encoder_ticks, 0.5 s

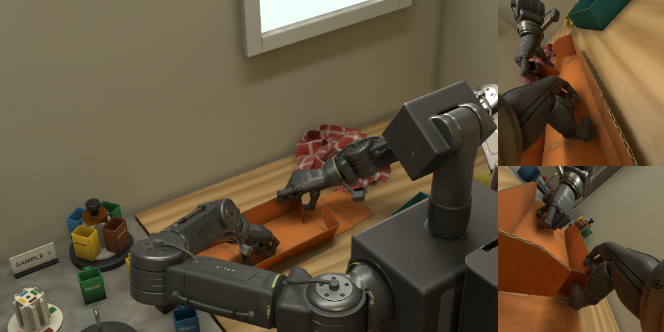R joints 96 42 -123 94 13 7 66, 580 -77 34, 32 31 -89, 35 84 42, 25, tips 13 13 90, 13 66 91, 5 36 62, -8 34 54, -18 33 50. L joints 90 38 -110 95 112 -38 -40, 502 65 -1, 1 -1 -100, -14 99 -1, 21, tips 15 -15 90, 14 -60 91, 5 -36 62, -8 -34 55, -18 -33 50. Torso joints 621. Base. Camera -640 781 1186, 70 -43 -57, -55 -83 -5
3145,2521,647,3118,2195,2132,2798,25,13,13,90,13,66,91,5,36,62,-8,34,54,-18,33,50,3073,2485,801,3133,3324,1615,1596,21,15,-15,90,14,-60,91,5,-36,62,-8,-34,55,-18,-33,50,621,0,0,2048

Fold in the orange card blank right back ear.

3142,2405,623,3014,2219,2139,2833,25,13,14,90,13,66,92,5,37,62,-8,34,56,-18,33,50,3060,2476,796,3119,3323,1619,1590,33,18,-10,90,11,-75,96,5,-36,62,-8,-34,55,-17,-33,50,619,0,0,2048
